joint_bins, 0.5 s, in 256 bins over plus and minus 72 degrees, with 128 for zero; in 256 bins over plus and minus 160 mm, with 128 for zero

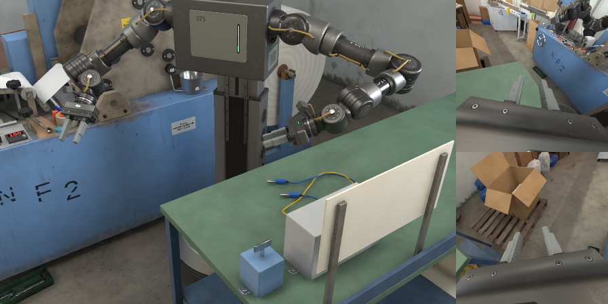R joints 30 46 -22 121 -65 -57 -76, 588 -332 169, 80 4 -59, 4 -100 0, 42. L joints 12 76 -27 121 -29 23 -124, 431 281 201, 31 -88 -37, -94 -33 -2, 32. Torso joints 758. Base. Camera 1649 626 912, -80 -31 -51, -36 93 0

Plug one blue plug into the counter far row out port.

128 128 128 128 128 128 128 97 123 131 117 102 117 139 100 73 128 128 128 128
